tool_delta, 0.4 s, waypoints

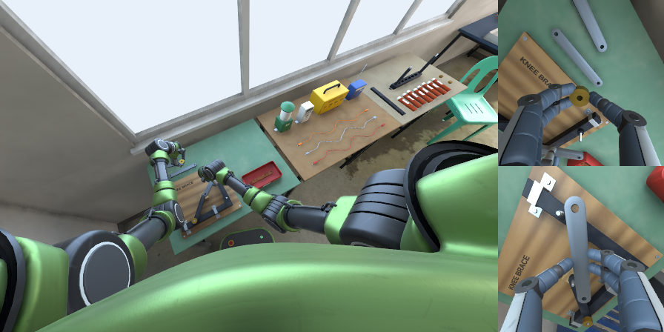R -216 903 340, 0 100 0, 94 0 -35, 19, tips 0 -19 144, 12 17 146, -12 17 146. L -397 871 458, -1 100 -4, 30 4 95, 18, tips 0 18 144, 12 -16 145, -12 -18 145. Base. Camera 1827, 0 90 44, 100 0 0

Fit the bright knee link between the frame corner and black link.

R497476509500499498485t500518493i500485494m500485494 L500501500500500500486t500477490i500517493m500518493 B500500500
